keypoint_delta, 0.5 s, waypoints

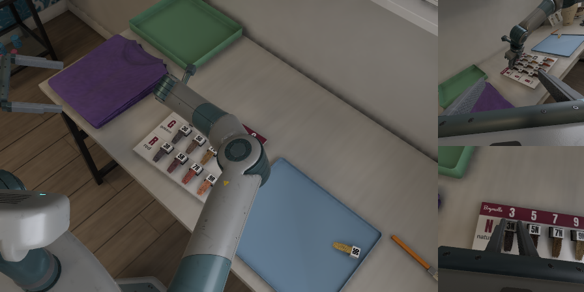R -37 1062 815, 32 86 40, 78 0 -62, 27. L -419 846 725, 92 34 18, 14 14 -98, 128. Base. Camera 1103, 2 84 54, 100 -2 0

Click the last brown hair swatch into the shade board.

R501498501487500508511499490 L500499499500501501500500501 B500500500
